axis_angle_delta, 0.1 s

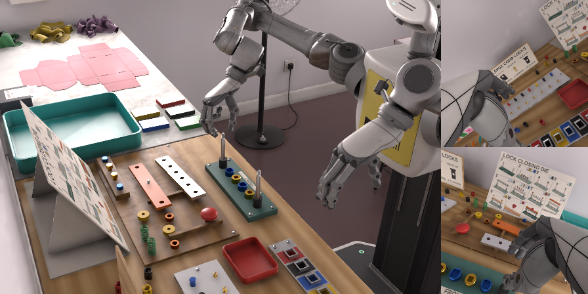R 525 -223 145, 3 29 -96, 100 -8 1, 34, tips 14 25 134, 26 76 136, 7 76 135, -11 43 71. L 518 318 297, 0 0 -100, -100 0 0, 104, tips 9 10 133, 25 -112 135, 7 -113 135, -11 -113 131. Base. Camera 1088 926 882, -37 -76 -53, -90 44 0

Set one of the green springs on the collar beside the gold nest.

right position: 3.0 2.9 1.5; rotation: -0.96 0.05 0.29 1.9; gripper: 3.4; thumb: 0.0 0.0 0.0; index: 0.0 0.0 0.0; middle: 0.0 0.0 0.0; ring: 0.0 0.0 0.1
left position: 0.1 0.0 0.0
base: 0.0 0.0 0.0
